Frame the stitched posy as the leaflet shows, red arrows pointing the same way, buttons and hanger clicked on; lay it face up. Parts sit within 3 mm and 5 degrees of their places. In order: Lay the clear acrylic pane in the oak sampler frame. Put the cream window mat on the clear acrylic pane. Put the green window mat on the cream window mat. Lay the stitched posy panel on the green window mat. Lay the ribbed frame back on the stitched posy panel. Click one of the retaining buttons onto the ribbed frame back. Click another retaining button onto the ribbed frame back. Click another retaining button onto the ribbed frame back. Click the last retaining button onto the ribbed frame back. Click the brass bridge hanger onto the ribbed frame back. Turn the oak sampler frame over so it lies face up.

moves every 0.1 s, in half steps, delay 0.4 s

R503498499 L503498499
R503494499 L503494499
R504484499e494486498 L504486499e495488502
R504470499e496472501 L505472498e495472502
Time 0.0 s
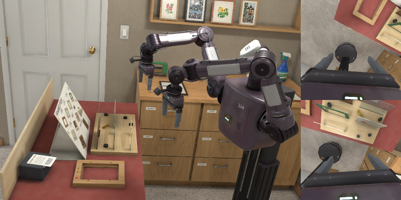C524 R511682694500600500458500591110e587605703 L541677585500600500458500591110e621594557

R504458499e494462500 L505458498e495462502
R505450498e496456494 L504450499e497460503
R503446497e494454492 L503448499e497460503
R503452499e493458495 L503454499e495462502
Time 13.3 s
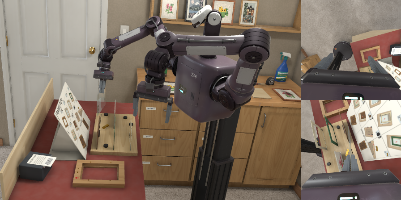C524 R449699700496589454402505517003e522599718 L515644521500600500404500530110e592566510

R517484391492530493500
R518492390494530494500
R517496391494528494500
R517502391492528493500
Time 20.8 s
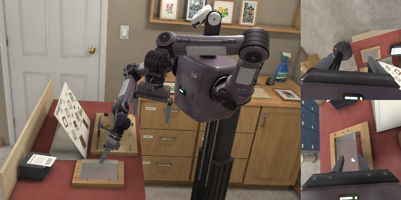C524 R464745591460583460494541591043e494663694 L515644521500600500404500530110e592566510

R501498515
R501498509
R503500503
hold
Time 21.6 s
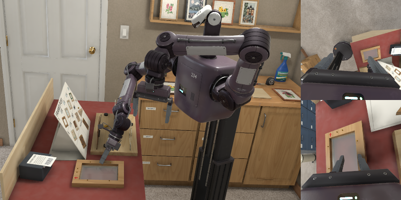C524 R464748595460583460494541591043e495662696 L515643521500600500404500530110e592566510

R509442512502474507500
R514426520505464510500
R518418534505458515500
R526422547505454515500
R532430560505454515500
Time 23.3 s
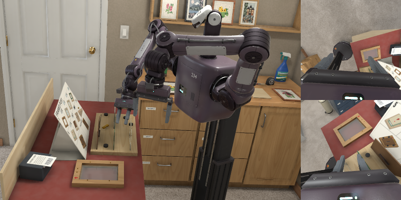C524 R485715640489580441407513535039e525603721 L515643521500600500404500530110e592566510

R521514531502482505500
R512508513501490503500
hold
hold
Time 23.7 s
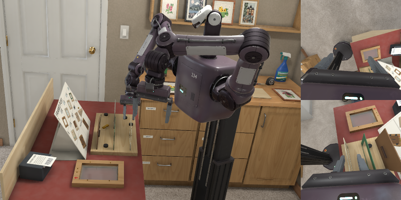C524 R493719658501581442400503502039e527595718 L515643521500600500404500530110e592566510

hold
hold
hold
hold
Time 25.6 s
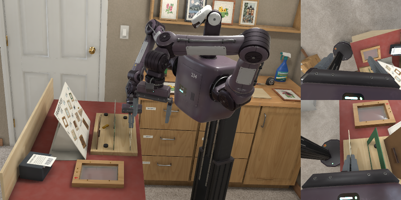C524 R496730655504582443400500493002e520605719 L515643521500600500404500530110e592566510

R501462492498506499500
R495454479497512497500
R486460461496522494500
R480470448494530494500
R477478439494534494500
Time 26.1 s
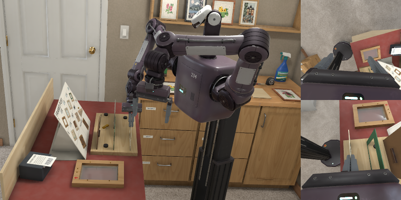C524 R496728655504582443400500493001e521602719 L515644521500600500404500530110e592566510

R476484436494534494500
R476488436492534493500
R476490434492536493500
R475492434492536493500
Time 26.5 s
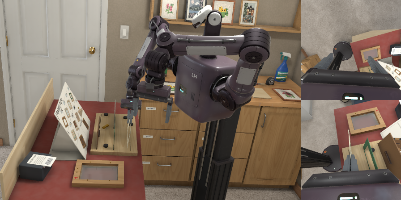C524 R493720648498580440400504509001e525599719 L515643521500600500404500530110e592566510

R474492436494534494500
R474494436494534494500
R476494434492536493500
R476496436492534493500
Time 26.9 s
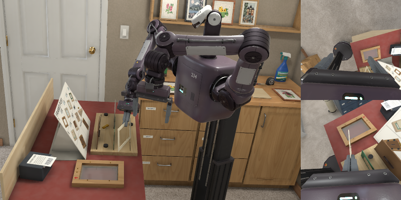C524 R487717634486578438407511534001e522606721 L515644521500600500404500530110e592566510

R475496438494534492500
R476498436494536492500
R476500436492536493500
R476500436492534493500
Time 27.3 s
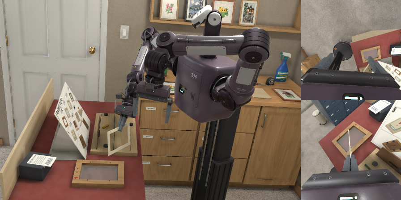C524 R481716619474575440420518557001e514618720 L515644521500600500404500530110e592566510

R477502439494534494500
R475504438494534494500e449568442
R477506439494534494500e451566434
R477510439494536494500
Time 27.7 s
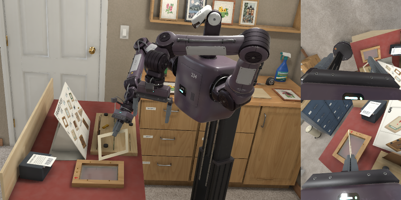C524 R475716605463574444439527575001e505633715 L515643521500600500404500530110e592566510

R478516441493536491500
R480520448493534491500
R485526459494530494500
R491524471495522496500
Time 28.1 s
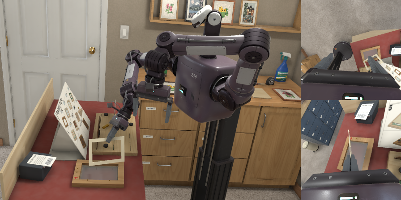C524 R469717592453574451462533586001e494648703 L515643521500600500404500530110e592566510

R495516485497514497500
R499508496
R502502501500502500500
hold
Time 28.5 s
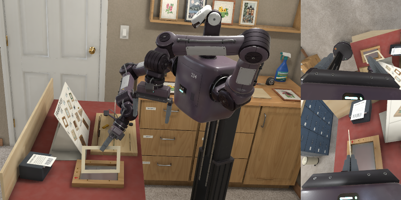C524 R465721581448575459485539591001e489662688 L515644521500600500404500530110e592566510

hold
hold
hold
hold
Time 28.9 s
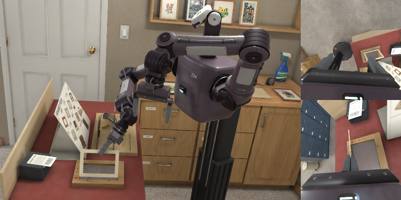C524 R463724578445575463494541591001e489665685 L515644521500600500404500530110e592566510

R501498503
hold
hold
hold
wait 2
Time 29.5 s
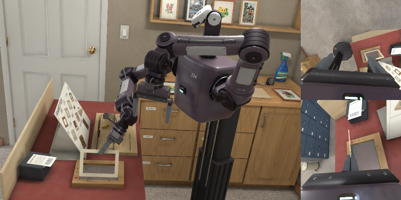C524 R463724578445575463494541591001e489665685 L515644521500600500404500530110e592566510

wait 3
R503506499501500496500
R503512499500498494500
R504514501499498496500
R501512503
R500508500
R498502499
R501504498499500504500
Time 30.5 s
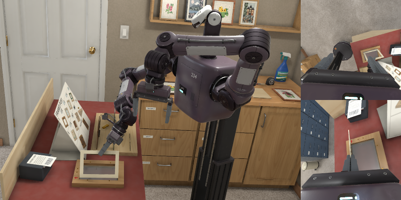C524 R463726578448577463495541591001e490666685 L515644521500600500404500530110e592566510

R506508500500500506500
R506506502500500506500
hold
hold
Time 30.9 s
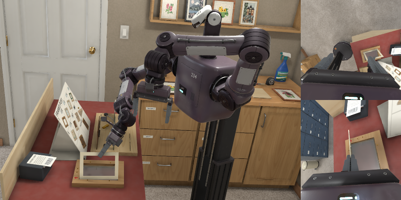C524 R463728578448577463495541591001e490666685 L515644521500600500404500530110e592566510

hold
R503502499
R503504499
R503506499
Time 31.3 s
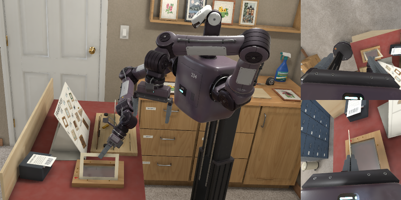C524 R463729578445575463493541591001e489665685 L515644521500600500404500530110e592566510

R503504499500500500540
R503502499500500500540
R503500499500500500540
R504500501500500500540
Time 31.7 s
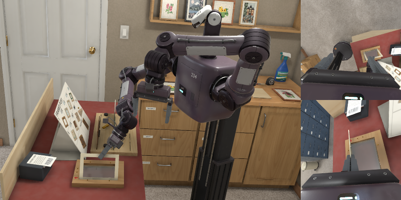C524 R463730578445575463493541591001e489665685 L515644521500600500404500530110e592566510

R502500501500500500531
hold
hold
hold
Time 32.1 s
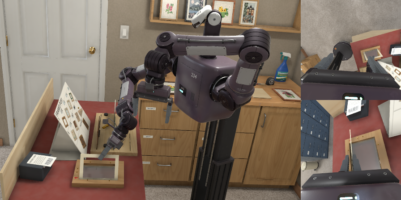C524 R463731577446575463494541591018e489666685 L515644521500600500404500530110e592566510

hold
R502502507
R503506516
R501512526e499484515
R501518532e500482519
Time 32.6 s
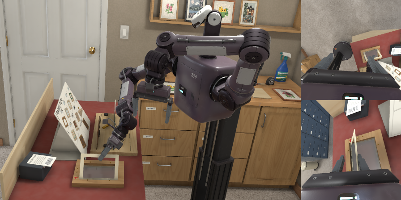C524 R463731578446575463494541591041e489666685 L515644521500600500404500530110e592566510

R499520534e503486520
R499526532e505490517
R499530527
R501532522
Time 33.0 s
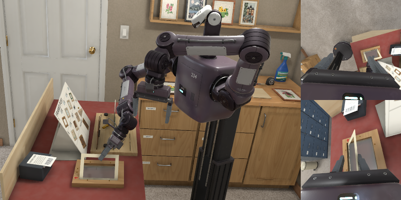C524 R463733581446575463494541591042e489664687 L515643521500600500404500530110e592566510

R502532518
R502532513
R501526509
R503522510
